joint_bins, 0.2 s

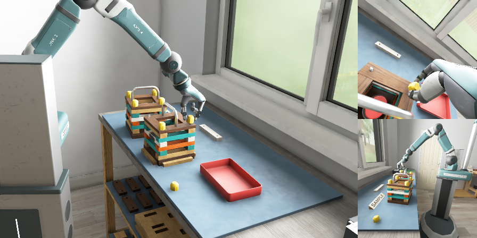R joints 75 28 107 15 5, 218 -534 183, 2 13 -99, 18 -98 -12, 12, tips 15 27 124, 16 64 125, 6 44 63. Torso joints 663. Base. Camera -1079 -396 714, 92 -7 -38, -6 -100 3

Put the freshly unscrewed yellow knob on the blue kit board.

131 123 126 135 128 0 128 128 128 128 128 128 128 128 128 128 128 128 128
